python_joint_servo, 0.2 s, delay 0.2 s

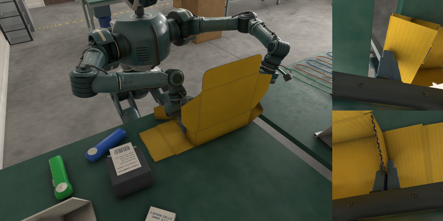R joints 98 31 -103 110 -109 78 -92, 485 -96 832, 39 -4 -92, -10 -100 0, 2. L joints 98 47 -98 78 115 -81 21, 532 231 871, -5 -35 -93, -14 -92 35, 0. Torso joints 266. Base. Camera 969 -479 1441, -65 41 -64, 56 83 -5
right.servo_j([1.718, 0.546, -1.796, 1.923, -1.907, 1.355, -1.608])
right.gripper.move(0.002)
left.servo_j([1.713, 0.818, -1.718, 1.368, 2.011, -1.408, 0.360])
left.gripper.move(0.000)
torso.move(0.266)
base.move(0.000, 0.000, 0.000)

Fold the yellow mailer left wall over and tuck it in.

right.servo_j([1.712, 0.547, -1.802, 1.925, -1.916, 1.347, -1.607])
right.gripper.move(0.000)
left.servo_j([1.727, 0.903, -1.699, 1.550, 1.937, -1.275, 0.433])
left.gripper.move(0.031)
